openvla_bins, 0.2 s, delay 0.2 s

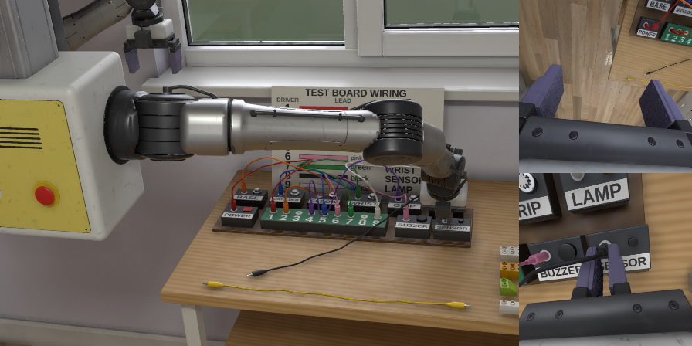R 409 89 1764, 21 57 80, 96 4 -28, 11. L -236 -242 1808, 9 89 45, 96 4 -28, 94. Base. Camera 974, -9 -89 -45

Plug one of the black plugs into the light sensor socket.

128 131 129 125 128 129 0 128 128 128 128 128 128 255 128 128 128
